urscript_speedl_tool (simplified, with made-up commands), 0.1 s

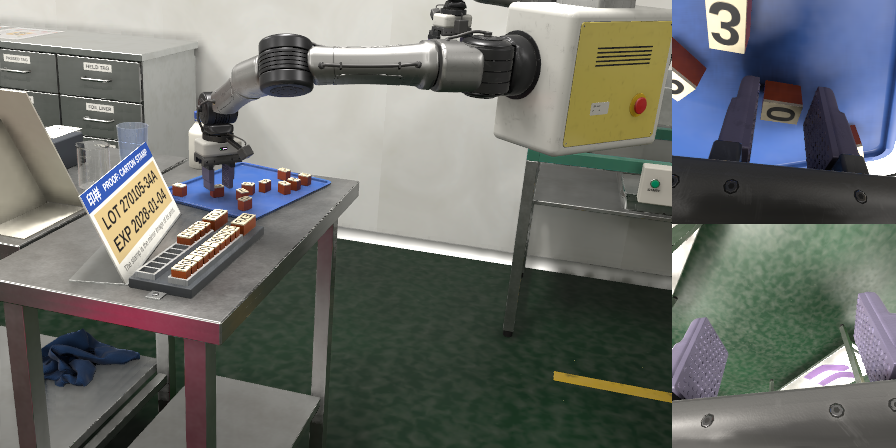R 318 271 2099, 0 100 0, 86 0 51, 94. L -243 532 1678, 0 100 0, -83 0 -56, 35. Base. Camera 572, 2 35 94, 100 -5 0

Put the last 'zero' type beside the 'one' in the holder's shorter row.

right: speedl(in_tool([0.000, 0.000, 0.000, 0.00, 0.00, 0.00]), a=5)
right: rq_move(0)
left: speedl(in_tool([0.000, 0.000, 0.015, 0.00, 0.00, 0.00]), a=5)
left: rq_move(160)
set_base([0.000, 0.000, 0.00])
